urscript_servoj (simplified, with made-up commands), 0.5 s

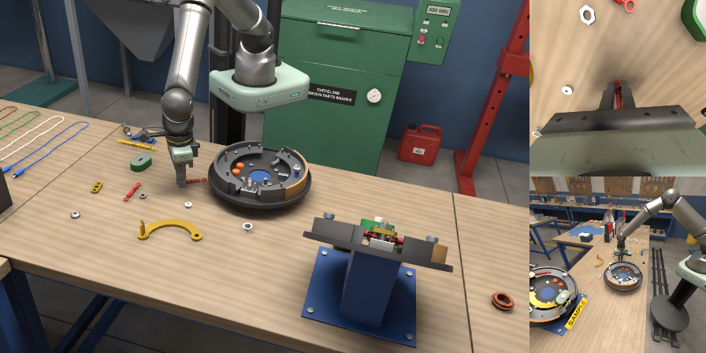R joints 62 49 11 91 -13 42 61, 376 -466 817, 0 0 -100, -96 28 0, 12. Torso joints 511. Base. Camera 1275 -892 1507, -65 51 -56, 58 81 7
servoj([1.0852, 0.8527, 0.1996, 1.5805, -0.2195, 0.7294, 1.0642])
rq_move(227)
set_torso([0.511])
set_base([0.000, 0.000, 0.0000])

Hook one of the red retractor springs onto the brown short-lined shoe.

servoj([1.0311, 0.8152, 0.1875, 1.6693, -0.2122, 0.6743, 1.1165])
rq_move(255)
set_base([0.000, 0.000, 0.0004])
